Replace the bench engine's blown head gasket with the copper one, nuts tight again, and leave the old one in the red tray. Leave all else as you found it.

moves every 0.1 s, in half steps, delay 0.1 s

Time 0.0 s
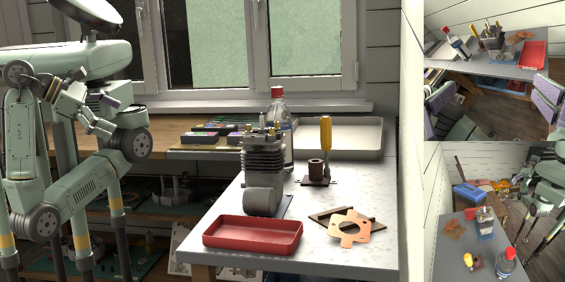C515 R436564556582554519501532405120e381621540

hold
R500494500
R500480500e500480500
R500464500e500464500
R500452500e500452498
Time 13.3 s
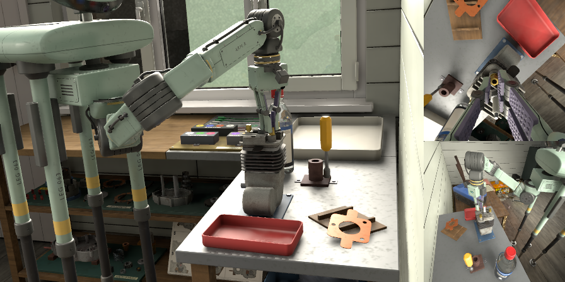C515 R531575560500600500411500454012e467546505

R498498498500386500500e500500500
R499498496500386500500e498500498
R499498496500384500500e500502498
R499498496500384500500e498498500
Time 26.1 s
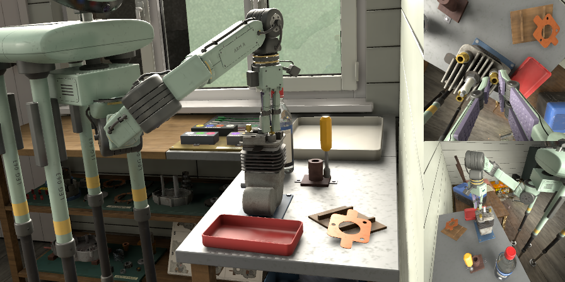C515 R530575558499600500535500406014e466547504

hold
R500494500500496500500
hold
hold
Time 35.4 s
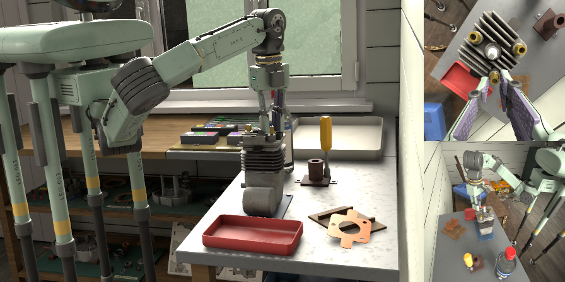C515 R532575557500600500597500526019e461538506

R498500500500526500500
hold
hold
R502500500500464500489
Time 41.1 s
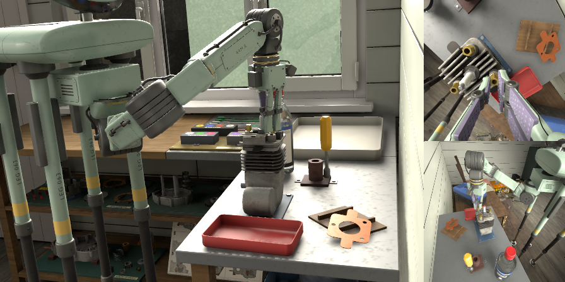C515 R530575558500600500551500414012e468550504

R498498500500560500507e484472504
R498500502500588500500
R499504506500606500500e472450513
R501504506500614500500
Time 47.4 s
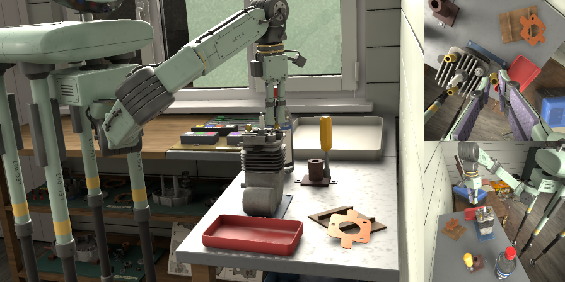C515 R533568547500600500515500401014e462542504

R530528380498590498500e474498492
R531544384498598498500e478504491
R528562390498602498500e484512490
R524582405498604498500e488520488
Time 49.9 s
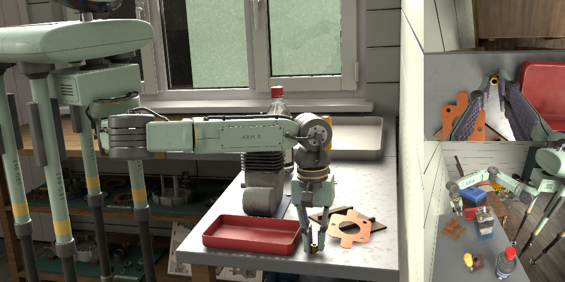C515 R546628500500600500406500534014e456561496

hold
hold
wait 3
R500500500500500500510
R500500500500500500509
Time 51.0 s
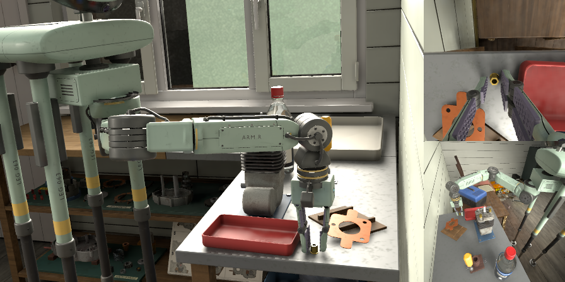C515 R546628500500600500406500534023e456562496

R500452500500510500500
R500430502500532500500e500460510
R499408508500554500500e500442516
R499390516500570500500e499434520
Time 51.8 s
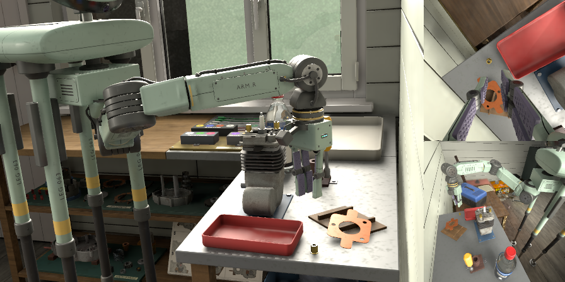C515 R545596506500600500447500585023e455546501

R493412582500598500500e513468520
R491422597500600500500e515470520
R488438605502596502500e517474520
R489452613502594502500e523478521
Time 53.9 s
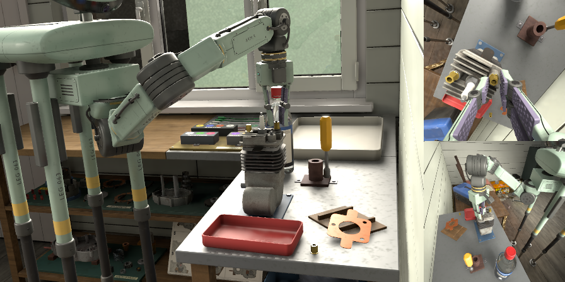C515 R537576573500600500598500517017e473537513

R502498500500498500500
R502498500500488500500
R502498500500450500500
R504498499500410500500e525538494
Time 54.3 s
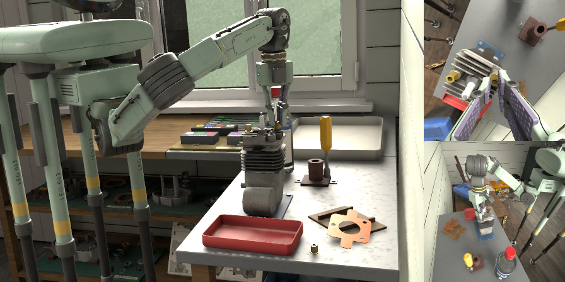C515 R537576573500600500598500521012e474538513

R504498501500388500500
R504498501500384500500e526538498
R504498501500382500500e512516500
R502498502502384500500e500496502
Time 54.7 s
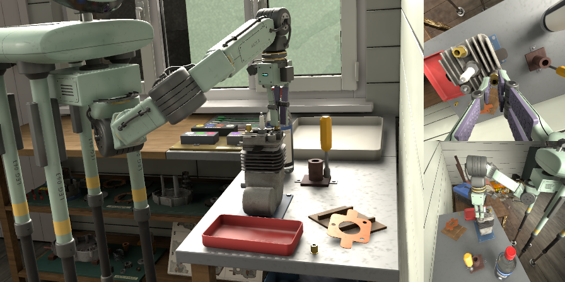C515 R537576574500600500559501580012e479546512

R503498504502386500500e502502500
R503498504500386500500e500496502
R501498504500384500500e502498502
R500498502500386500500e498498500
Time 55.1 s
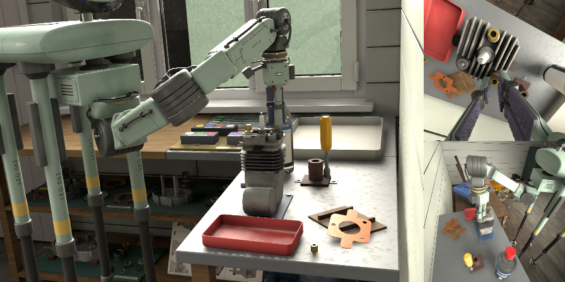C515 R537575574500600500480500598012e480546512

R500498502502386500500e496494501
R500498502502382500500e500502500
R498498502500384500500e502504500
R498498502500384500500e504506499
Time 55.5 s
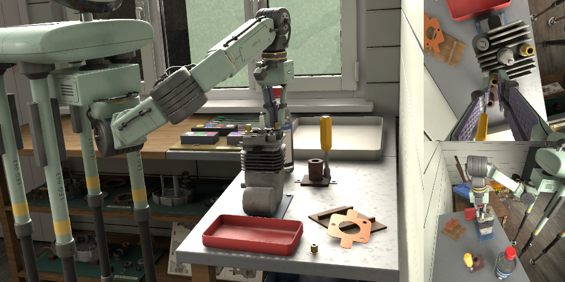C515 R537575575500600500414500551012e480546512

R498498500500384500500e498498498
R498498500500386500500e498500498
R498498500500386500500e496498499
R498498500500382500500e496496499
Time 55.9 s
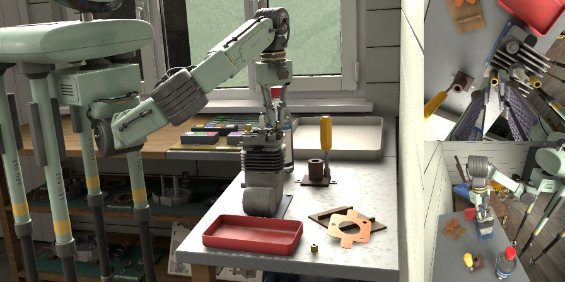C515 R536575575500600500404500472012e480546512

R498498498500386500500e500502498
R500498498500386500500e496498499
R500498498500384500500e498500498
R500498498500384500500e498498498
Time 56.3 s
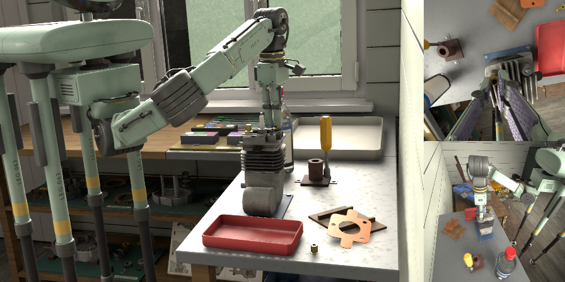C515 R536575574500600500457500410012e479546512

R500498498500386500500e502506498
R502498498500394500500e500502500
R502498498500432500500
R500498500500472500500e498496500
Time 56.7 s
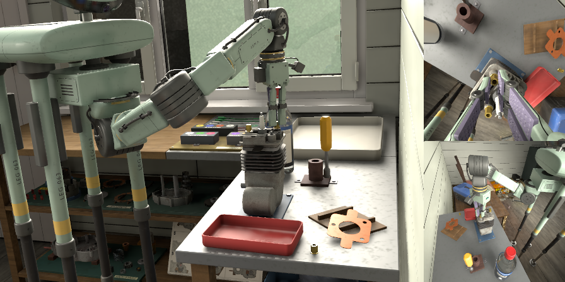C515 R536575574500600500536500407012e479547512

R500498500
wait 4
R500496500
hold
hold
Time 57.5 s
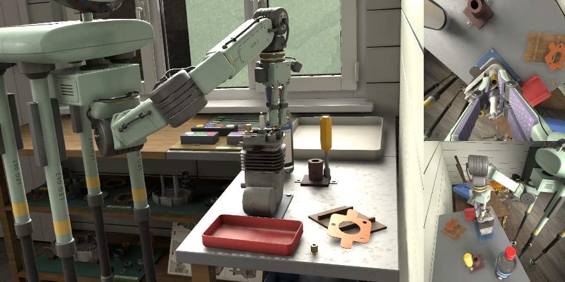C515 R536575574500600500547500412012e479547512

R500496500500532500510
R500496502500568500507e482470503
R500498502500596500500e473454506
R498500502500608500500
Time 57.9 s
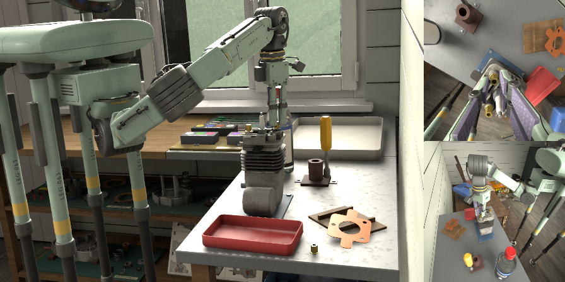C515 R536575574500600500517500401019e478544512

R500500502500612500500e484476504
R501500504500616500500e493486505
R503502504500616500500e498496502
R502500502500616500500e504506499
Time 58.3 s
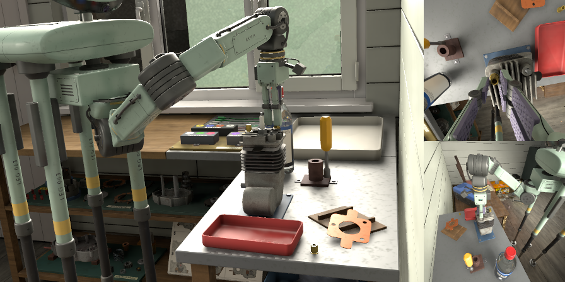C515 R536575575500600500440500420019e474537513

R502500502500616500500e502500500
R504500501500616500500e500496502
R504500501500616500500e500498502
R504500499500616500500e502502500
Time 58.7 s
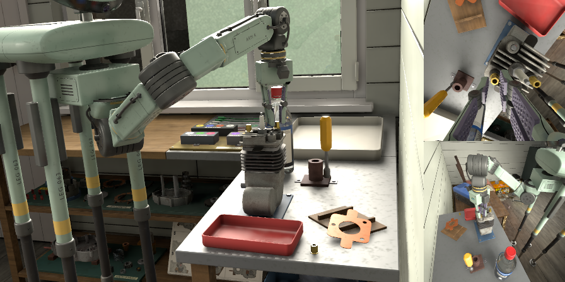C515 R537575575500600500400500491019e474537514

R502500500500614500500e504504499
R502500498500614500500e504504499
R502500498500616500500e498496502
R504500497500614500500e500498502
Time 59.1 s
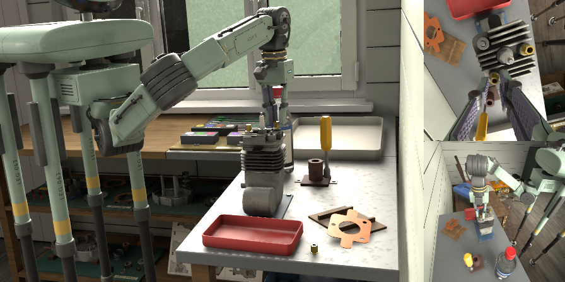C515 R537575575500600500427500568019e475538514

R502500498500614500500e498498500
R501500496500618500500e498498500
R499500496500614500500e502506498
R499500496500616500500e500502498
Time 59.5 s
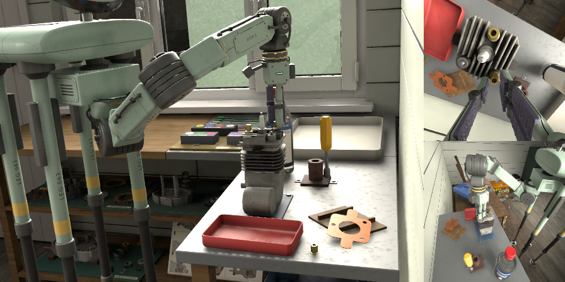C515 R538575574500600500502500600019e474537514

R498502498500614500500e498498498
R498500498500616500500e496498499
R498500498500614500500e494496501
R497500496500614500500e498500498
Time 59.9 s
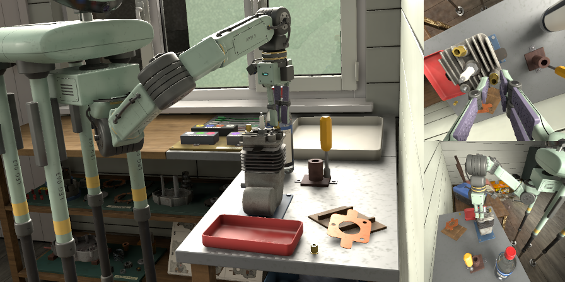C515 R537575574500600500574500567019e474537513

R496500499500616500500e501506496
R496500499500610500500e500502498
R498500500500570500500
R500500500500528500500
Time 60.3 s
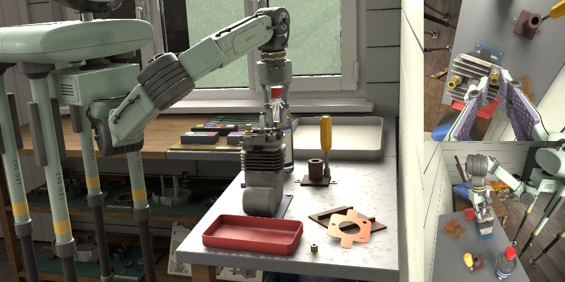C515 R536575573500600500600500495019e474537513

hold
hold
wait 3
R500502500
hold
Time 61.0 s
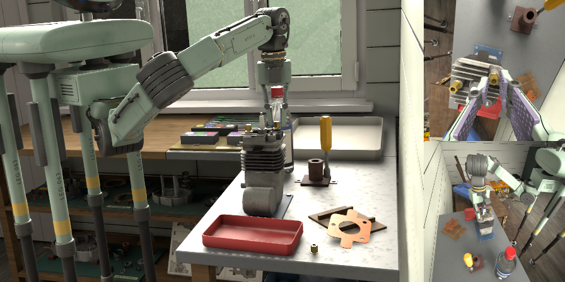C515 R537575573500600500599500490019e473537513

hold
hold
R500500500500492500489
R500500500500478500500
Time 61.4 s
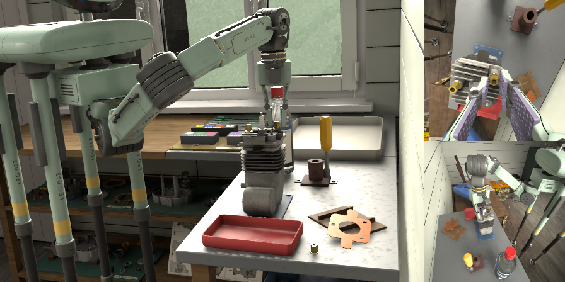C515 R537575573500600500600500490019e473537513

R502500500500442500500
R504500501500406500500
R504500501500390500500e532546495
R504500501500384500500e518526499
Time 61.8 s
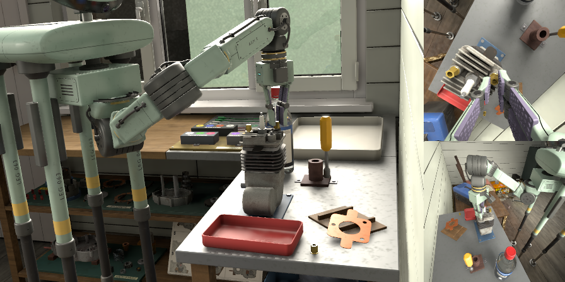C515 R537575573500600500592500538013e477542512

R505500503500384500500e510512500
R503500504500382500500e502500502
R503500504500384500500e502500502
R503500504500386500500e500498502
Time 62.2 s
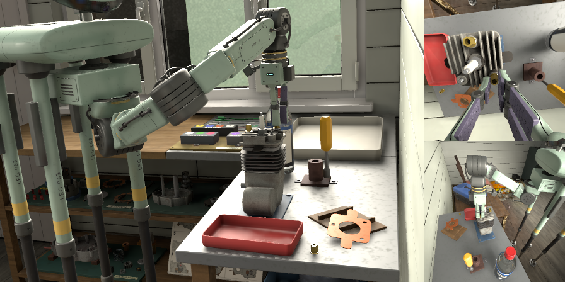C515 R537575574500600500533500594012e479546512

R501500504500386500500e500496502
R501500504500384500500e502500502
R499500504500384500500e502500502
R498500502500386500500e504504501
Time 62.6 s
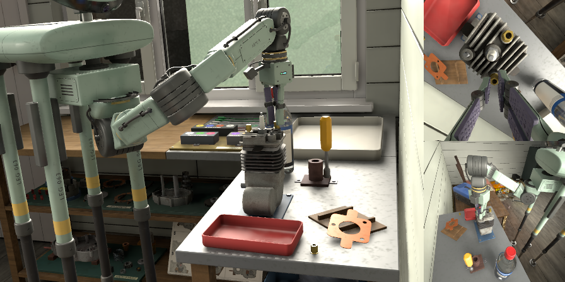C515 R537575574500600500453500588012e480546512

R498500502500382502500e500498500
R498500502500384502500e502502500
R498500500500386500500e498500498
R498500500500386500500e496498499
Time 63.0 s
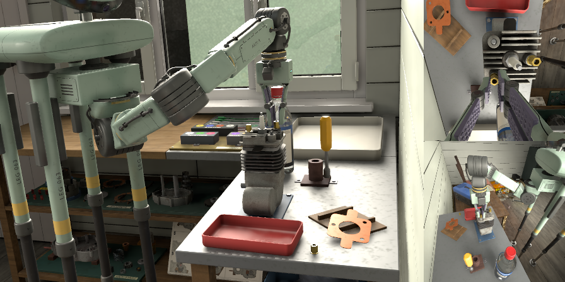C515 R537575575500600500403500524012e480546512

R498500500500386500500e498502498
R498500498500384500500e496498499
R498500498500382500500e498500498
R498500498500384500500e498500498
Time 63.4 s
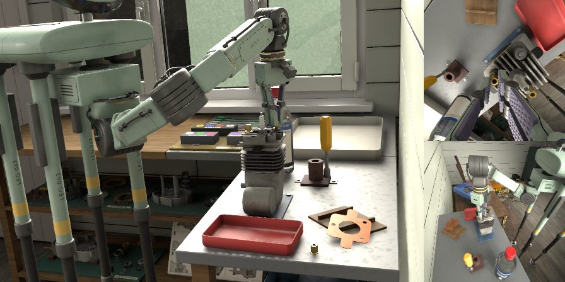C515 R536575575500600500417500444012e480546512

R500500498500386500500e496498499
R499500496500384500500e500502498
R501500496500386500500e498498498
R501500496500382500500e504510497
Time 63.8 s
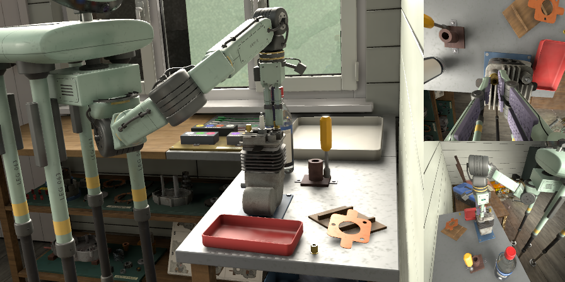C515 R536575574500600500485500401012e479546512

R502500498500384500500e510520498
R502500498500394500500e506512499
R502500498500432500500
R502500500e498498498
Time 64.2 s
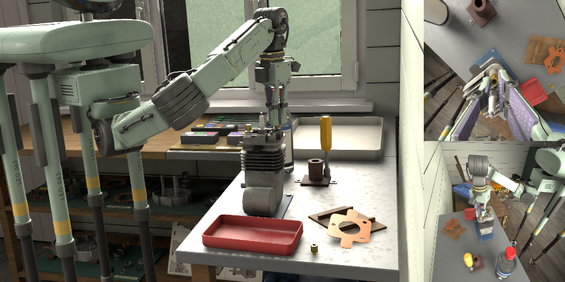C515 R536575574500600500559500419012e480548511

hold
hold
R500500502500534500510
R500500502500572500507e482470503
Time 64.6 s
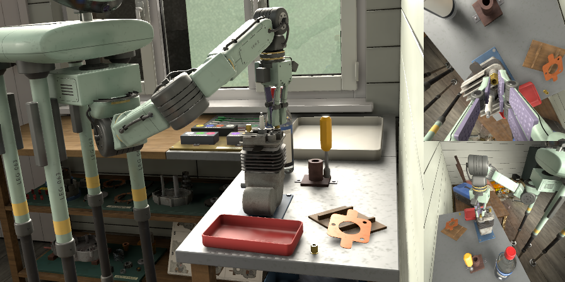C515 R536575573500600500562500421012e480548511

R500500502500598500500e472456504
R498498502500610500500e469450507
R499500504500614500500
R501500504500614498500e487478506
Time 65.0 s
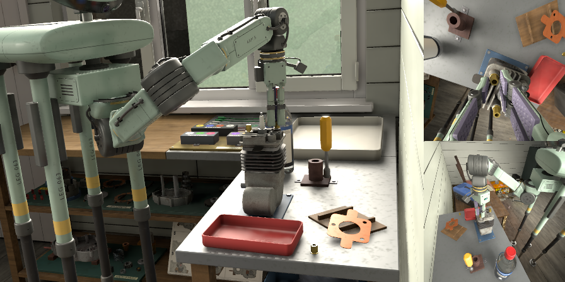C515 R536575574500600500494500400020e475540512

R503500504500614498500e502502500
R502500502500616500500e502502500
R502500502502614500500e500498502
R502500502500616500500e500498502
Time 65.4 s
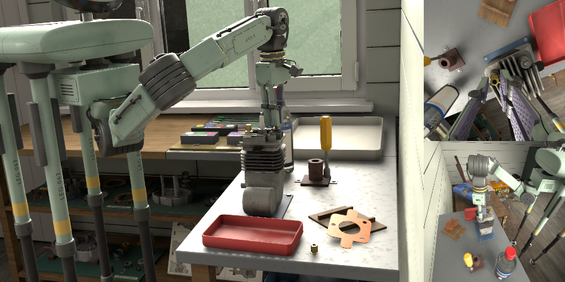C515 R536575575500600500423500436020e474538513

R504500501500616500500e504500501
R504500501500614500500e504502501
R504500499500616500500e504504501
R502500498500616500500e498496502
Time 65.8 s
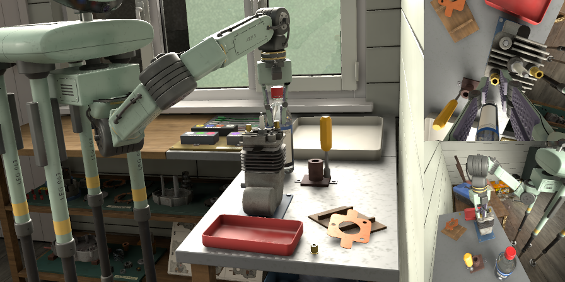C515 R537575575500600500401500514020e475537514

R504500497500616500500e500498500
R502500498500618500500e504504499
R502502498500616500500e502502500
R502502498500614500500e500502500
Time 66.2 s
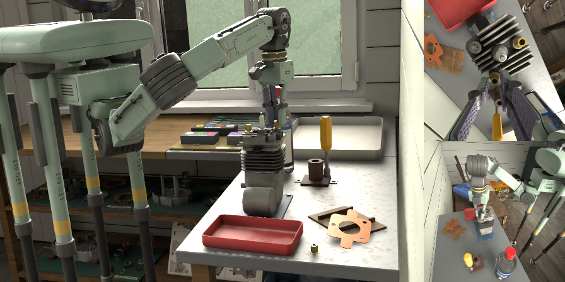C515 R537575575500600500444500583020e475538514

R501500496500618500500e498496500
R499500496500618500500e498500498
R499500496500616500500e498500498
R498500498500616500500e498502498
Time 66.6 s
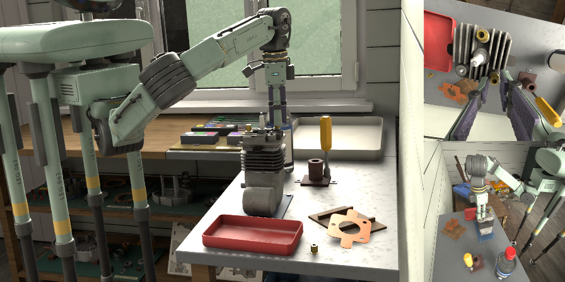C515 R537575574500600500524500597020e474537513

R498500498500616500500e498502498
R498500498500614500500e499504496
R497500496500616500500e494496499
R498500498500608500500e498500498
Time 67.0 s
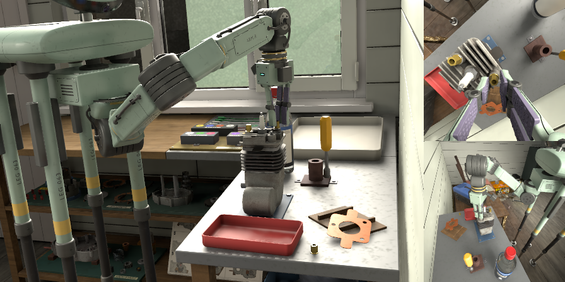C515 R537575573500600500588500548020e474538513

R498500500500570500500e504508497
R500500500500526500500
hold
hold
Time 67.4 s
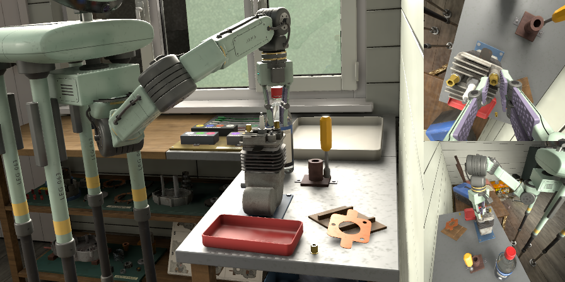C515 R537575573500600500600500507020e474538513

R500500500500464500489
R502500502500426500500
R504500501500402500500
R504500501500392500500e524536498
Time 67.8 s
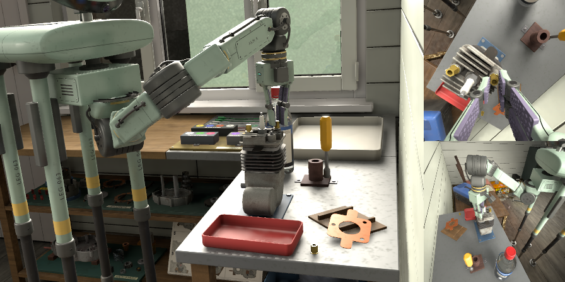C515 R537575573500600500591500541014e476542512

R504500501500388500500e510514500
R503500504500386500500e500496502
R503500504500382500500e502500502
R503500504500386500500e500496502
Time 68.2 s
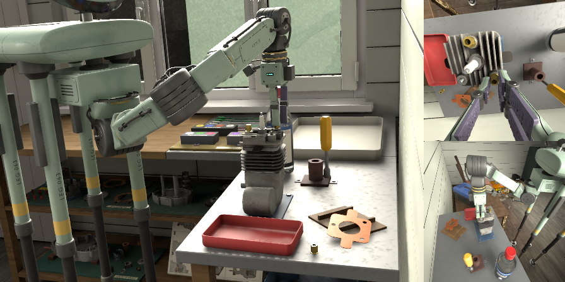C515 R537575574500600500533500594014e479546512

R501500504500384500500e502500502
R501500504500384500500e500498500
R501500504500384500500e498496500
R498500502500384500500e500500500
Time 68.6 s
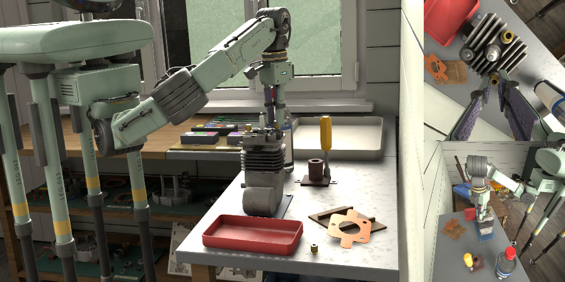C515 R537575575500600500443500582013e480545513

R498500502500386500500e502504500
R498500502500384500500e504508499
R498500500500384500500e498498498
R498500500500384500500e498500498
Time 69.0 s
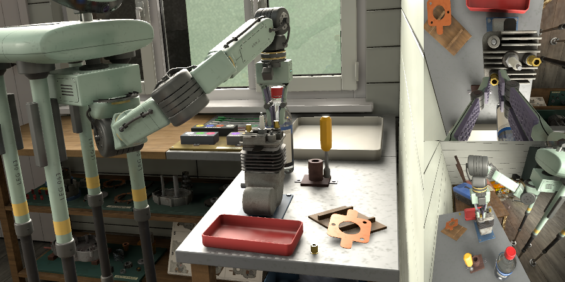C515 R537575575500600500403500523013e480546512

R498500500500386500500e498500498
R498500498500384500500e496498499
R498500498500384500500e498500498
R498500498500384500500e496496499
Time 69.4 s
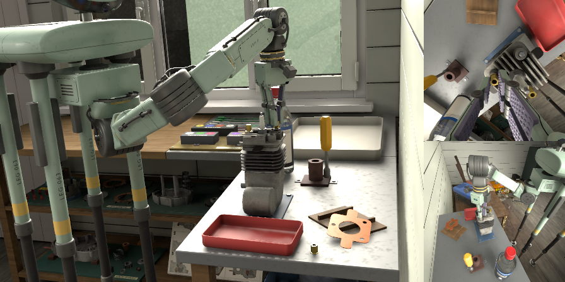C515 R536575575500600500417500444013e480546512

R500500498500384500500e498500498
R500500498500384500500e498498500
R499500496500386500500e498498500
R501500496500384500500e502504500
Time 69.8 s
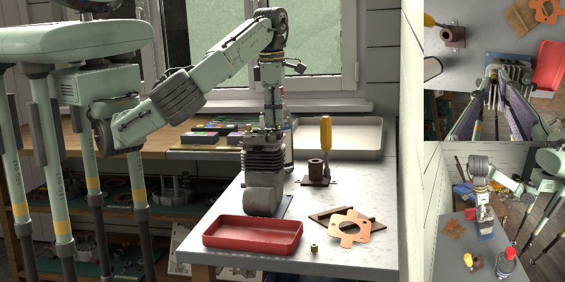C515 R536575574500600500486500401013e479546512

R502500498500386500500e514524498
R502500498500392500500e516524500
R502500498500430500500
R502500500500470500500
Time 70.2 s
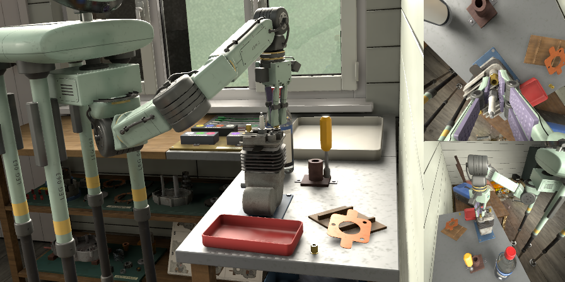C515 R536575574500600500560500420013e481549511

hold
hold
R500500500500536500510e486480500
R500500502500572500506
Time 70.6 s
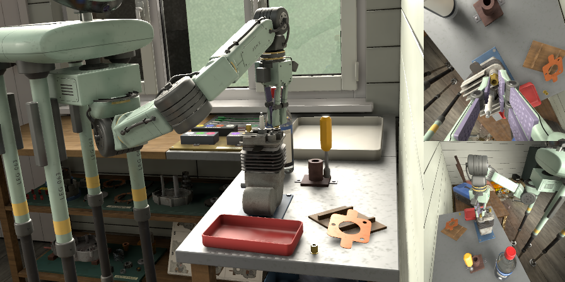C515 R536575574500600500563500422013e481550511

R498500502500598500500e472456502
R498500502500610500500
R499500504500614500500e469448509
R501500504500614500500e479464509
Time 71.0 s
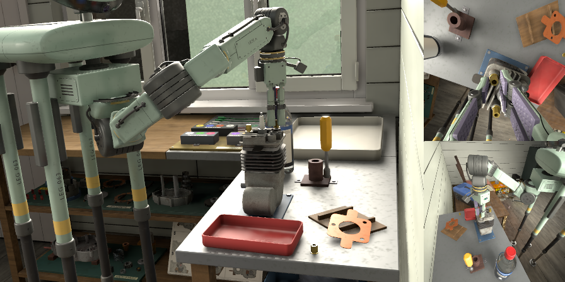C515 R536575574500600500496500400020e476542512

R502500502500616500500e491482505
R502500502500614500500e502500502
R502500502500614500500e504502501
R502500502500614500500e504502501
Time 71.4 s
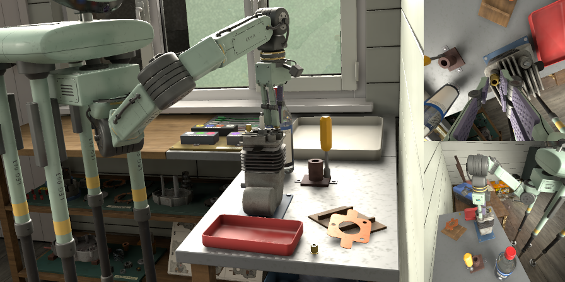C515 R536575575500600500417500444020e474538513

R504500501500616500500e504502501
R504500501498616500500e504502501
R504500499498616500500e501494504
R504500499500616500500e500498500
